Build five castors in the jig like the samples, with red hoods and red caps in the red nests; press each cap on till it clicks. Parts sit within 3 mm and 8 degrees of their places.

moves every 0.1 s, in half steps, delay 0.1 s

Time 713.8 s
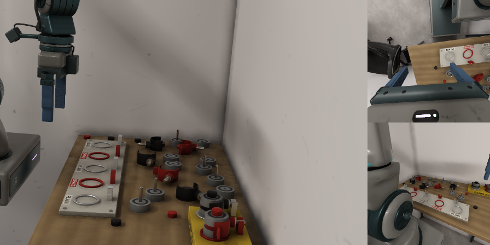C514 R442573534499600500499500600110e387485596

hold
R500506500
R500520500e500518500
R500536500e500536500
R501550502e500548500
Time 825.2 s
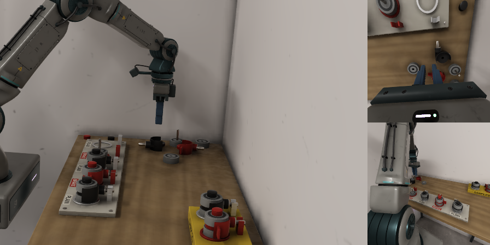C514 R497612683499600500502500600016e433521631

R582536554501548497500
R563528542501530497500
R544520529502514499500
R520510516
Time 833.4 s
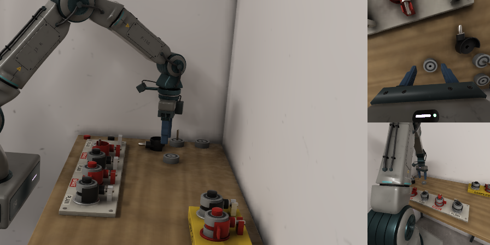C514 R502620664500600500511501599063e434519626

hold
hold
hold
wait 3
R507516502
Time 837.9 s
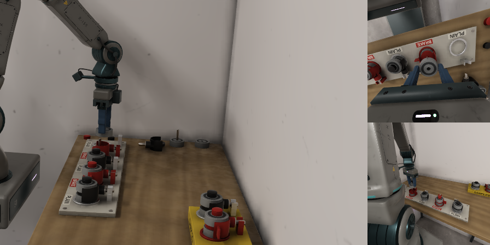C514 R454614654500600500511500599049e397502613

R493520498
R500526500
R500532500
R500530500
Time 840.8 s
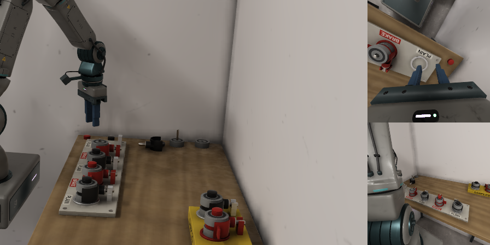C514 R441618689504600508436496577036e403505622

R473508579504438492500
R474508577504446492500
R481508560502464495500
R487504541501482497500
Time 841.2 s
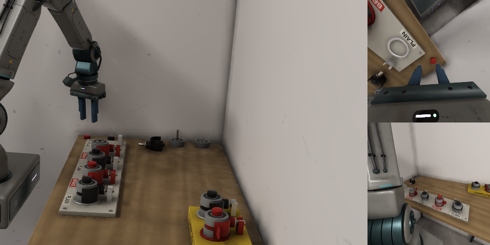C514 R436619705505599512410499544036e408508630

R492502520
hold
hold
hold
hold
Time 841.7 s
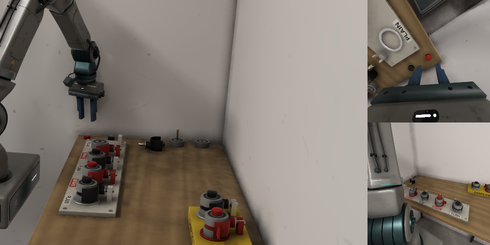C514 R435620708505599513409500540036e410510633

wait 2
R501520497
R501542497e520512516
R502560499e528520526
R502564499
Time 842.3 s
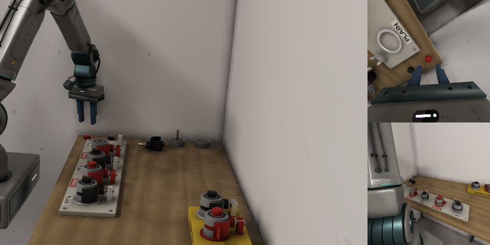C514 R435624708505599513409500541036e412511635

R499554498
R500538500
R500518500
hold
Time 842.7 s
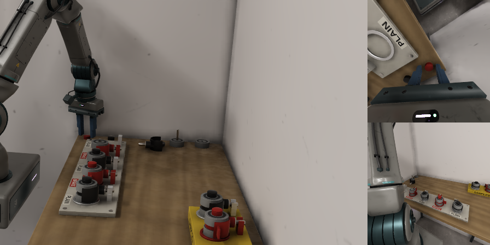C514 R435635708505599512409500541036e416515640

hold
R500498500500500500464
hold
hold
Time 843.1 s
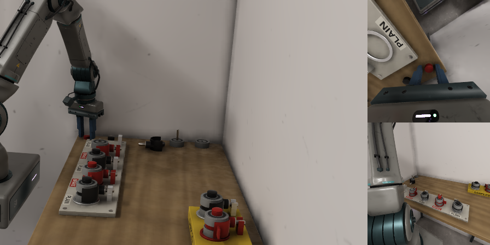C514 R435636708505599513409500541022e416515640

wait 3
R502484493
R505468483
R513456459
R522456435
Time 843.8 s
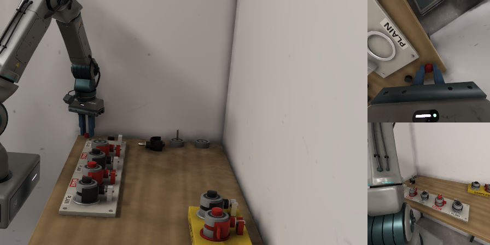C514 R435632707505599513409500540021e415513638

R530460415
R532466404
R533472400
R535474399
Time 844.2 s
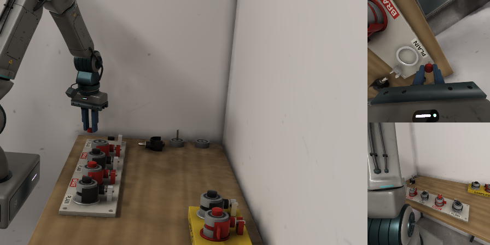C514 R440624691505599513409499541021e410507624

R533476402497500499500
R533476402
R531476407
R528478416
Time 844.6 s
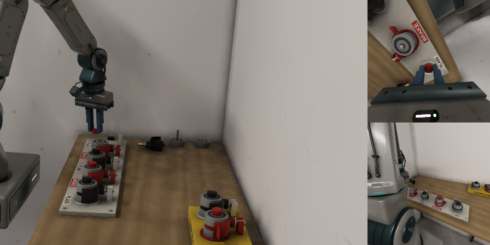C514 R447619671505599513409500540021e401503613

R521484438
R513490459
R508496480
hold
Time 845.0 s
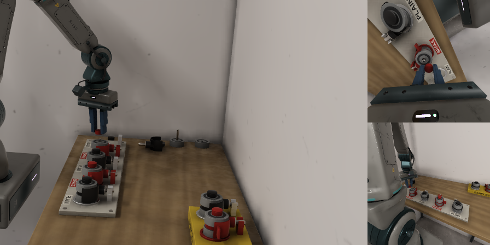C514 R451616658505599513408499540021e394501609

R500500500
hold
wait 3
R503508490
R506514481
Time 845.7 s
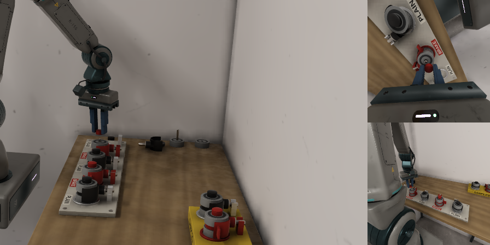C514 R451615657505599512409500540021e394501609

R507518483
R502516493
R499518498
R500518500
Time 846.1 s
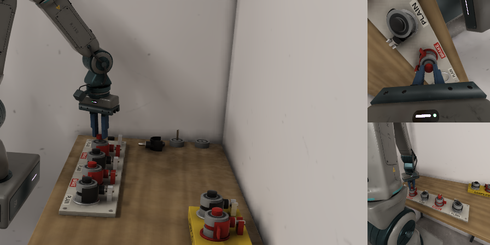C514 R452619654505599513409500540021e396501609

R500522500
R500518500
R500518500
hold
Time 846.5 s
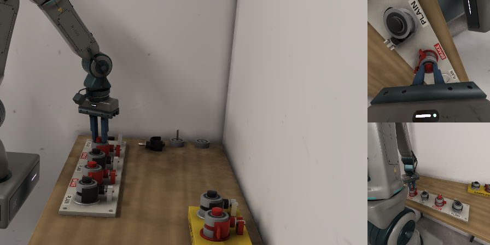C514 R452621654506599513409500540021e398501609

hold
R500510500
R500502500
R500500500
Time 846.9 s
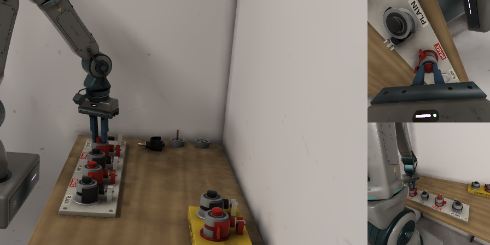C514 R452621654505599513409500540021e397501609

R500500500500500500513
hold
hold
hold
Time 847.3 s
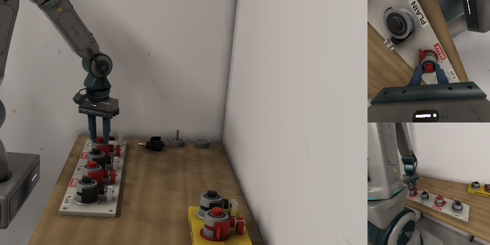C514 R452621654505599513409499540034e397502609

hold
hold
R503482501
R509464507
R530456530
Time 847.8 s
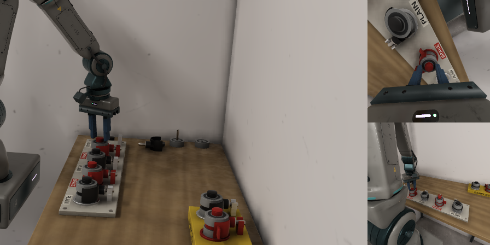C514 R453618654505599513409500540034e397501609

R552464552498500501494
R571480569
R577494575
R580502578498500501500
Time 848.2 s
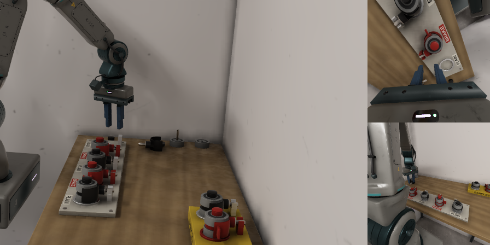C514 R464612665505599512409500540028e403503611

R583506579
R583508579
R580510578500500500500
R580508578498500501500
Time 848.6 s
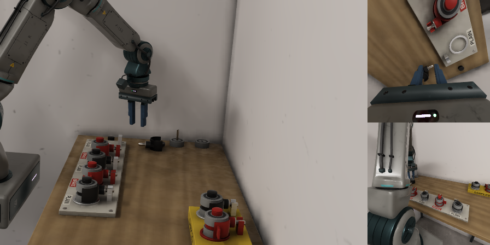C514 R481614681504599510409500540028e422511618

R580508578
R580508578
R579508576498500501500
R576508571
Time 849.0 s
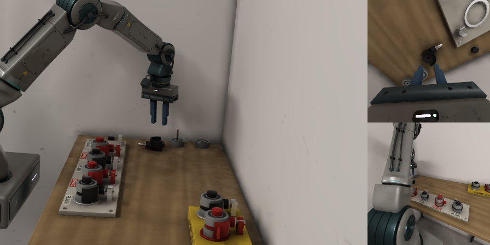C514 R497615696503600509409499540028e437523629

R569508565
R553504549
R535502532
R516500516
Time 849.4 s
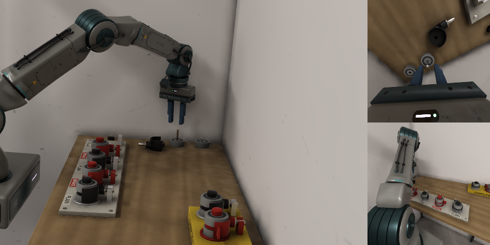C514 R510617708503600508408499540028e447538641

hold
R502498499
hold
hold
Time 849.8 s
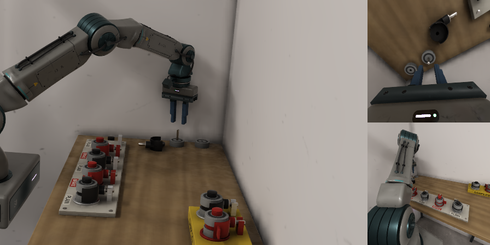C514 R511617709503600508408500540028e448541643

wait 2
R500516500
R500532500
R500548500
R500550500499502498500
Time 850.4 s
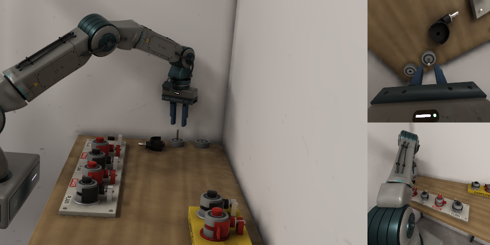C514 R511620709503600508408500540028e449542643

R500542500
R501528502500500500500
R500512500
hold
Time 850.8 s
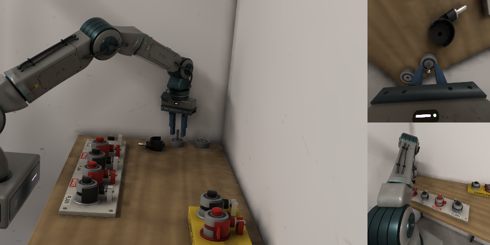C514 R511628709504600508409500541028e450544644

hold
R500500500500500500472
hold
hold
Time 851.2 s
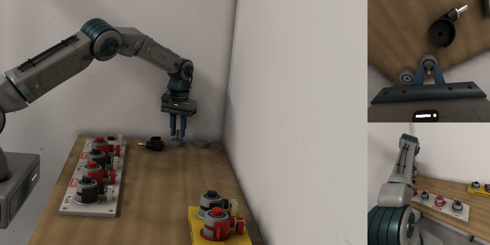C514 R511629709503600508409500541009e450544644

hold
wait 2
R497480497
R492458494
R467436484
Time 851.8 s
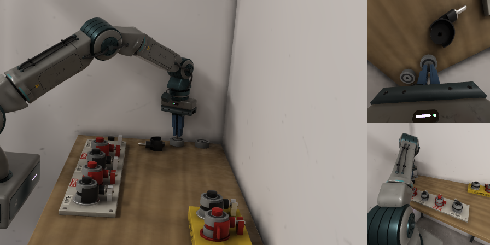C514 R511627709503600508409500541006e450544644

R440434474
R417442463
R402458456
R396472451
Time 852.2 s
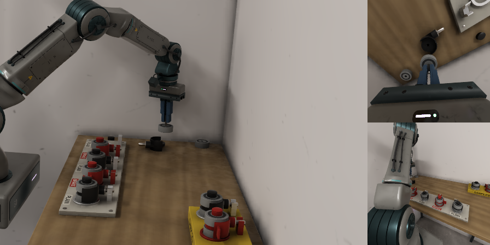C514 R498615704504600508409500541006e442531638

R394478450
R392480451
R394482450
R394490450
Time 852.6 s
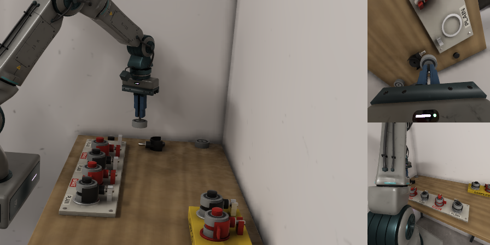C514 R476610694504600508409500541006e426515628

R397506453
R412534461
R435556472
R465560485
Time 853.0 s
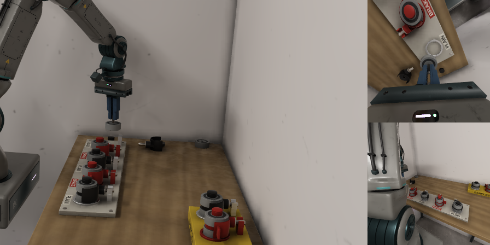C514 R457614685504600508409500541006e412507621

R485546495
R497524499
R499508498
hold
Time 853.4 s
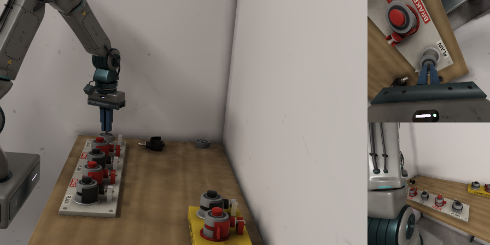C514 R454622684503600508409500541006e413508623

hold
hold
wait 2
R490508495
R482516491502500499500
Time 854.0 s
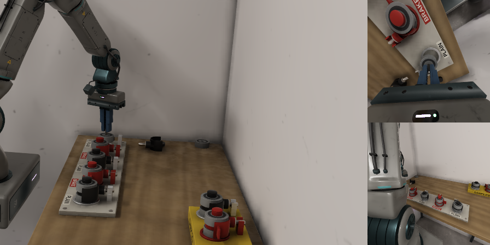C514 R454622684503600508409500541006e413508622

R485520493
R495516498
R500510500
R500504500
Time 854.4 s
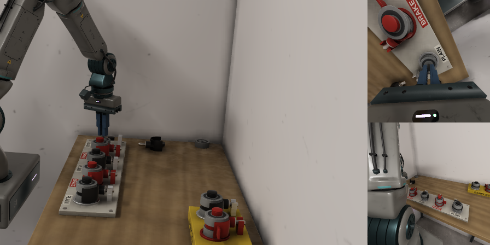C514 R451625683504600509409500541006e413508623

hold
hold
hold
R500500500500500500518
hold
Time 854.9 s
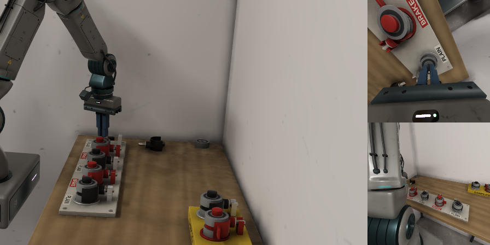C514 R451626683504600509409500541006e413508623

hold
hold
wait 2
R500480500
R500458500
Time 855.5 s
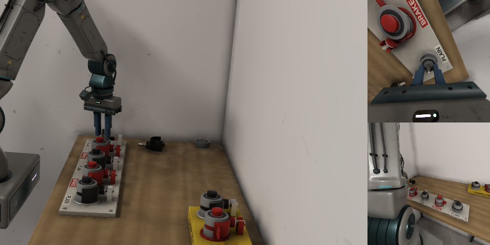C514 R451626683504600509409500541024e413508623

R502430499
R506412498
R513400502500498500500
R520404504498492501492
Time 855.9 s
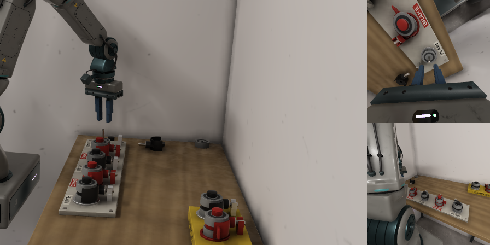C514 R452610683504600509409500541024e407505619

R536438506497472499500
R547476507495452498500
R553510507494438496500
R549524508494432496500
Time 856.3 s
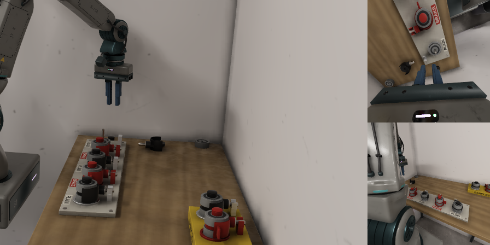C514 R459600684503600507402501519016e406504617

R547530507494430496500
R545530508494430496500
R544530506495430498500
R544530506495430498500
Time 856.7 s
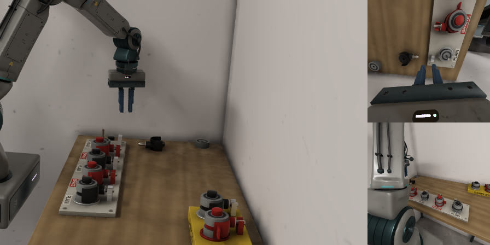C514 R469606685502600505405503470016e417509619

R546530505495430498500
R547530507495430498500
R545530508496430499500e561536498
R544530506496430499500
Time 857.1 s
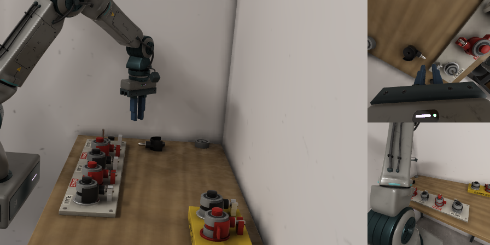C514 R478612687501600502431502428016e429515621

R547530507497432499500
R547530507497436499500
R542526506497454499500
R533522503498476501500
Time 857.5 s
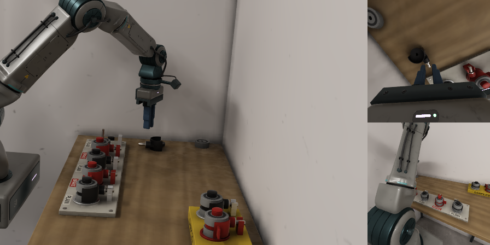C514 R488618688500600500470500405016e441523621

R518512502500492500500
hold
hold
hold
